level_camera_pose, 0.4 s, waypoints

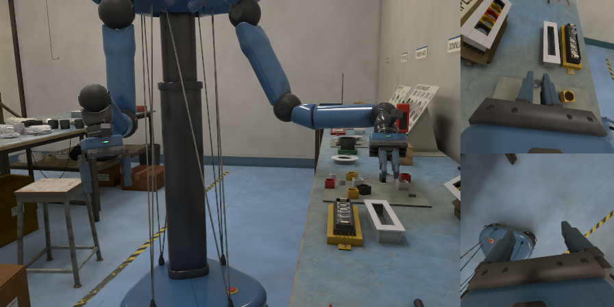R -316 262 986, 14 97 -19, -79 -1 -62, 94. L 415 252 1022, -20 59 -78, -97 0 25, 19. Base. Camera 330, 0 19 98, 100 2 0
R421565497514597481421499438094 L604563506480559422403500525019 B500500500

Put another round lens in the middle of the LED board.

R421565496 L575563477480559422403500525016
